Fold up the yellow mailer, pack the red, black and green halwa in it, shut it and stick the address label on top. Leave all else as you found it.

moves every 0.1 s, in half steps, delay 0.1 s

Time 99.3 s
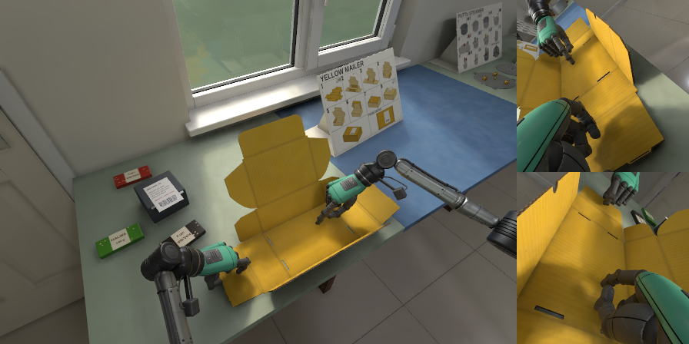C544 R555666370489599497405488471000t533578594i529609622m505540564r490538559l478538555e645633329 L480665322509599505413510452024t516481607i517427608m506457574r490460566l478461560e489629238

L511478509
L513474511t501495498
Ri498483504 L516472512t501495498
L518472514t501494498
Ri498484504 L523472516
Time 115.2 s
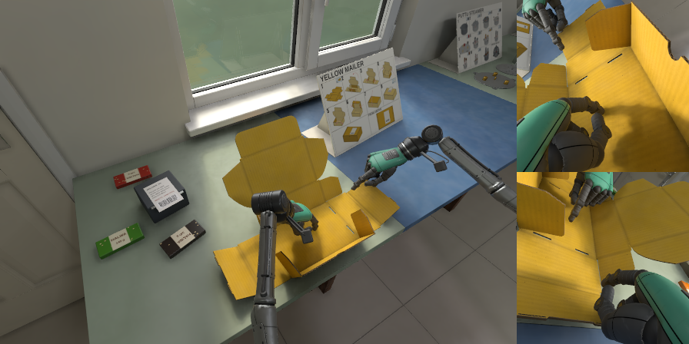C544 R586659398486599499401486496000t533578594i529610621m505540564r490538559l478538555e656627332 L524663350493600495422492438000t533422594i529390621m505460564r490462559l478462554e503630259

R442514530502518499500 Li498502501
R437510490502512499500
R467510449
R506508424500502500500
R511502410i505504499e572530461 Li498501501
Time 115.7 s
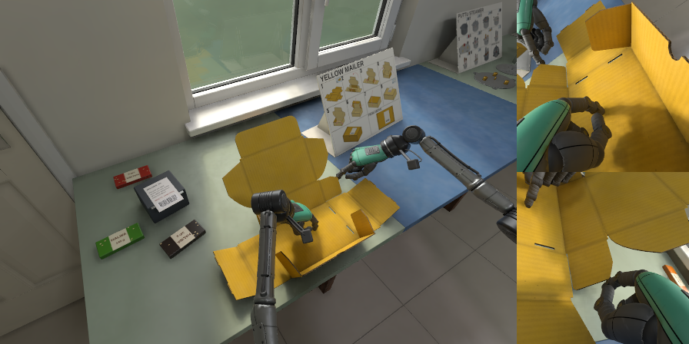C544 R577661398486599502402486510000t533578594i523604623m505540564r490538559l478538555e657631329 L525663351494600495422492438000t533422594i529392622m505460564r490462559l478462554e503630259

R492492417i507505498
R465488425i508506498 Li499499500
R445488436i506505498 Li499499500
R437492453499500498500i504506497
R433506469
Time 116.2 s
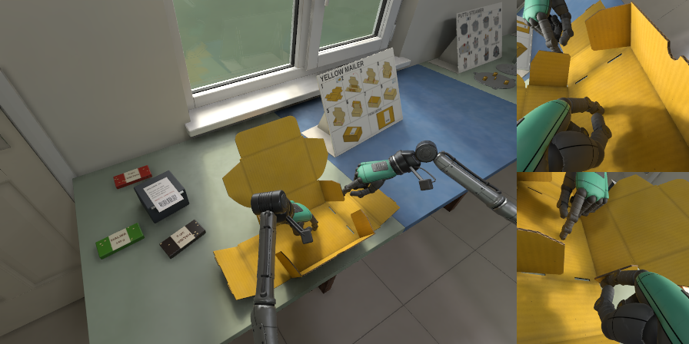C544 R571657379486599502401486509000t533578594i530609622m505540564r490538559l478538555e661634325 L524663350494600495422492438000t533422594i529389621m505460564r490462559l478462554e503630259

R434520487498502501500
R440528502i500503499
R461522509500500500500
R482512509i499501500
Ri498499500
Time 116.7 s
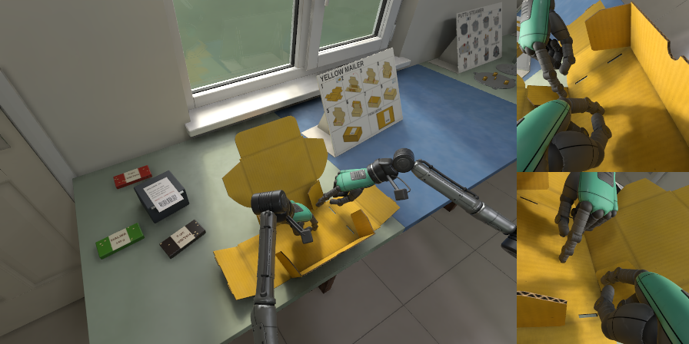C544 R558661376486599502401486510000t533578594i532613620m505540564r490538559l478538555e652636326 L524663350494600495422492438000t533422594i529390621m505460564r490462559l478462554e503630259

R505502503
R529488500i497498501
R558476499
R574478511
R573486524498498499500i499499500
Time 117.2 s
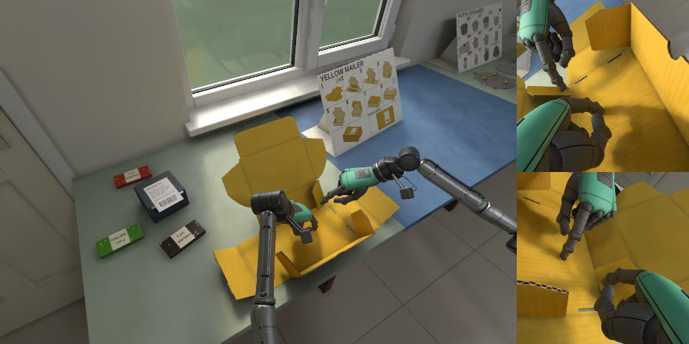C544 R566658376486599502402486510000t533578594i529611621m505540564r490538559l478538555e661635325 L524663350494600495422492438000t533422594i529390622m505460564r490462559l478462554e503630259

R562480514498488494500i500499500
R548464495499476490500
R517456485499468488500
R483456484501466487500
R456458483503464487500 Li499501500
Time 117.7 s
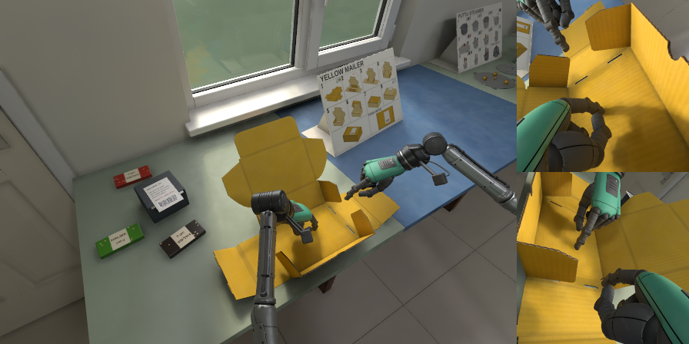C544 R577649375492600501401492493000t533578594i529610621m505540564r490538559l478538555e662629329 L524663350493600495422492438000t533422594i529390622m505460564r490462559l478462554e503630259

R444458484503462487500
R442460485501462487500
R442460485503464487500
R442460485503464487500
R446462486503466487500 Li498502501
